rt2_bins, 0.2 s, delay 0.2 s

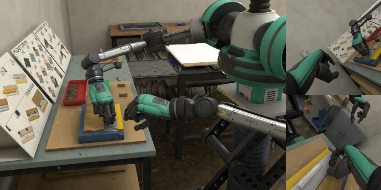R 529 -97 69, 0 0 -100, -21 98 0, 38, tips 15 20 124, 24 73 125, 6 73 125, -10 40 65, -22 39 59. L 483 144 174, 53 -36 -77, -64 43 -64, 13, tips 15 -27 125, 15 -67 125, 7 -43 74, -10 -41 65, -21 -39 59. Base. Camera 624 832 559, -22 -89 -40, -97 25 -1

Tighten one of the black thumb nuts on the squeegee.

0 128 128 127 127 128 186 156 128 128 128 128 128 128 128 128 128 128 128 128 128 128 128 128 128 128 128 128 128 221 128 128 128 128 128 128 128 128 128 128 128 128 128 128 128 128 128 128
